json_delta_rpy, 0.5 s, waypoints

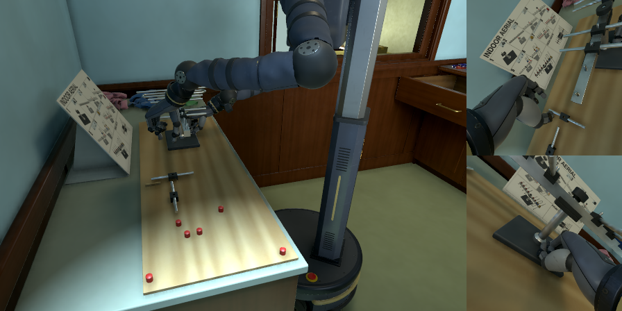R 474 166 790, 26 24 -93, 71 60 36, 0, tips 34 68 99, 20 42 63, 5 40 64, -10 37 58, -22 37 54. L 364 461 924, 0 0 -100, -100 2 0, 20, tips 15 -23 124, 15 -71 125, 6 -43 74, -10 -40 66, -22 -39 60. Base. Camera -166 1140 1298, 37 -80 -46, -91 -42 -1

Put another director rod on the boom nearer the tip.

{"right": {"position": {"x": -0.6, "y": -5.1, "z": -15.0}, "rotation": {"roll": -1.3, "pitch": 0.0, "yaw": -0.2}, "thumb": {"thumb_x": -1.8, "thumb_y": -9.2, "thumb_z": 8.0}, "index": {"index_x": 0.0, "index_y": -0.7, "index_z": 0.9}, "middle": {"middle_x": 0.0, "middle_y": -0.2, "middle_z": 0.3}, "ring": {"ring_x": 0.0, "ring_y": 0.1, "ring_z": -0.1}, "little": {"little_x": 0.4, "little_y": -0.1, "little_z": 0.7}}, "left": {"position": {"x": -59.2, "y": 78.7, "z": -58.2}, "rotation": {"roll": -0.1, "pitch": 0.3, "yaw": 33.4}, "grip": 0.21, "thumb": {"thumb_x": 0.2, "thumb_y": -0.3, "thumb_z": 0.0}, "index": {"index_x": -0.1, "index_y": 0.3, "index_z": 0.0}, "middle": {"middle_x": 0.0, "middle_y": -0.1, "middle_z": 0.2}, "ring": {"ring_x": -0.1, "ring_y": -0.4, "ring_z": -0.1}, "little": {"little_x": 0.2, "little_y": 0.0, "little_z": 0.0}}, "base": {"forward": 0.0, "left": 0.1, "turn_left": 0.0}}
